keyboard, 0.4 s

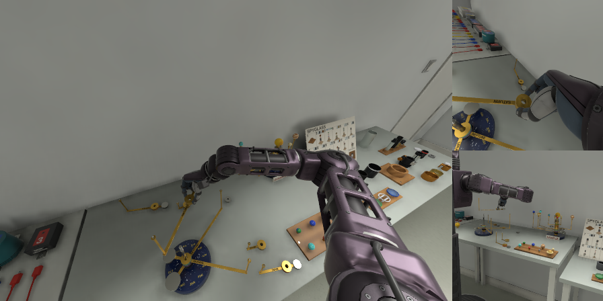R -118 428 289, -22 93 -29, -80 0 60, 17, tips 12 18 104, 12 57 105, 5 38 52, -8 35 47, -18 35 43. Base. Camera 635, 0 63 78, 100 0 0

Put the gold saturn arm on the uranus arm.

> a6 r31 s78 q15 x15
